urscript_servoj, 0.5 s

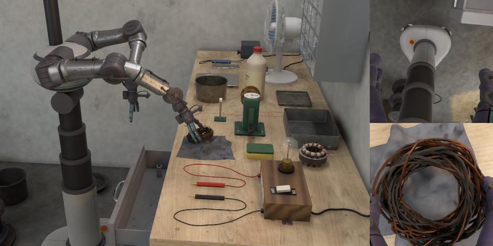R joints 104 6 18 51 -48 -24 127, 550 -178 221, 57 -5 -82, -9 -100 0, 83, tips 0 -51 95, 8 48 96, -8 50 96. L joints 107 1 61 101 104 59 1, 274 -28 214, 0 0 -100, 0 -100 0, 83, tips 0 50 96, 8 -49 97, -8 -49 97. Torso joints 400. Camera 643 -1623 968, -9 89 -44, 99 10 0
servoj([1.8087, 0.1034, 0.3155, 0.8914, -0.8425, -0.4143, 2.2240]) # right
rq_move(0) # right
set_thumb([0.000, -0.051, 0.095]) # right
set_index([0.008, 0.048, 0.096]) # right
set_middle([-0.008, 0.050, 0.096]) # right
servoj([1.8709, 0.0177, 1.0579, 1.7547, 1.8130, 1.0353, 0.0210]) # left
rq_move(0) # left
set_thumb([0.000, 0.050, 0.096]) # left
set_index([0.008, -0.049, 0.097]) # left
set_middle([-0.008, -0.049, 0.097]) # left
set_torso([0.400])

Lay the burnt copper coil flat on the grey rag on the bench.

servoj([1.7191, 0.0860, 0.3035, 0.8204, -0.8362, -0.3839, 2.2224]) # right
rq_move(31) # right
set_thumb([0.000, -0.024, 0.099]) # right
set_index([0.008, 0.027, 0.100]) # right
set_middle([-0.008, 0.028, 0.100]) # right
